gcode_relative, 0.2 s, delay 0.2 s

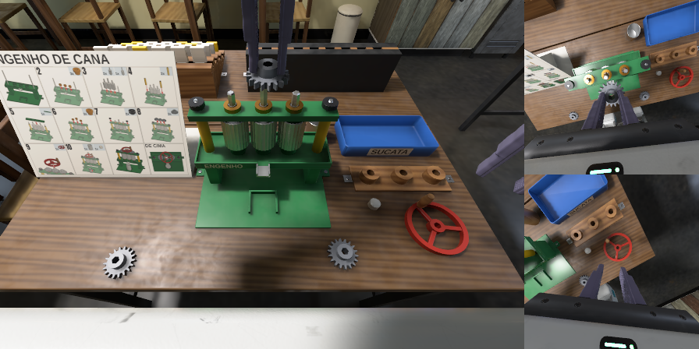R 334 -364 232, 0 -1 -100, -64 -77 1, 38. L 464 -8 334, -1 -1 -100, -12 -99 1, 29. Base. Head 0 55. Camera 142 0 509, 57 0 -82, 0 -100 0

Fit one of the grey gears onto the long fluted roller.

T2 G91 G1 X7.1 Y0.8 Z-10.5 A0.0 B0.0 C0.9 S0.0
